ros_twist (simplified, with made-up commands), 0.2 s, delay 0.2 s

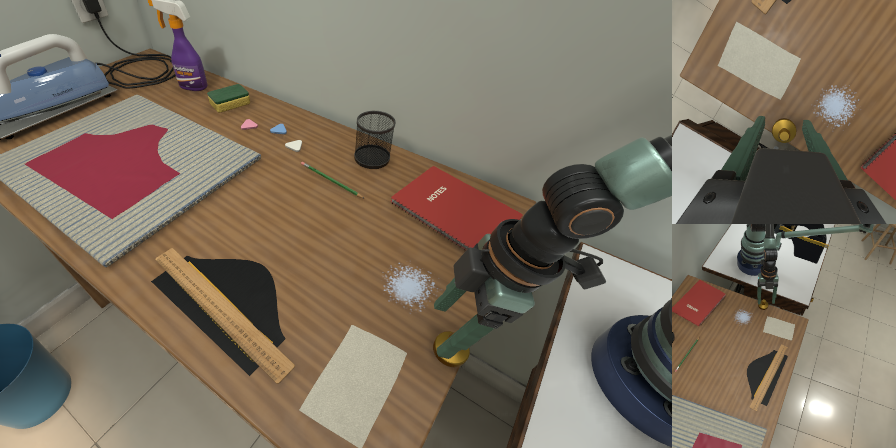R 292 169 877, 21 12 -97, 46 -89 -1, 55. Camera 287 435 1304, 38 -56 -73, -82 -58 2

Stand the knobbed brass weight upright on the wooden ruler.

twist: {linear: {x: -0.004, y: -0.004, z: -0.004}, angular: {x: 0.02, y: -0.01, z: -0.01}}
gripper: {position: 0.055}
